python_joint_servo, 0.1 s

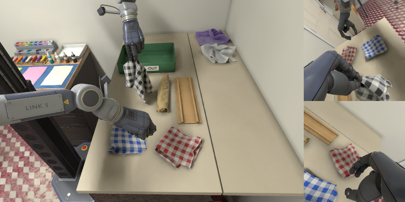R joints 65 75 -114 96 45 -38 53, 512 -251 127, -1 10 -99, 100 6 -1, 32, tips 15 23 125, 24 70 126, 6 70 125, -10 41 66, -22 40 59. L joints 40 78 -91 93 95 -57 -30, 468 47 234, 0 0 -100, -21 98 0, 0, tips 13 -39 125, 23 -46 124, 3 -48 125, -10 -43 56, -22 -42 51. Torso joints 807. Base. Camera 602 -631 641, -8 71 -70, 100 4 -7
right.servo_j([1.131, 1.316, -1.984, 1.682, 0.791, -0.661, 0.927])
right.gripper.move(0.032)
right.move_thumb(0.015, 0.023, 0.125)
right.move_index(0.024, 0.070, 0.126)
right.move_middle(0.006, 0.070, 0.125)
right.move_ring(-0.010, 0.041, 0.066)
right.move_little(-0.022, 0.040, 0.059)
left.servo_j([0.699, 1.354, -1.585, 1.632, 1.650, -0.988, -0.518])
left.gripper.move(0.000)
left.move_thumb(0.013, -0.039, 0.125)
left.move_index(0.023, -0.046, 0.124)
left.move_middle(0.003, -0.048, 0.125)
left.move_ring(-0.010, -0.043, 0.056)
left.move_little(-0.022, -0.042, 0.051)
torso.move(0.807)
base.move(0.000, 0.000, 0.000)

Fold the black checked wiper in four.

right.move_thumb(0.015, 0.022, 0.124)
right.move_middle(0.006, 0.071, 0.126)
right.move_little(-0.021, 0.040, 0.059)
left.servo_j([0.708, 1.331, -1.606, 1.644, 1.622, -0.971, -0.515])
left.move_thumb(0.017, -0.060, 0.117)
left.move_index(0.021, -0.041, 0.121)
left.move_middle(0.005, -0.038, 0.120)
left.move_ring(-0.011, -0.044, 0.056)
left.move_little(-0.021, -0.042, 0.051)
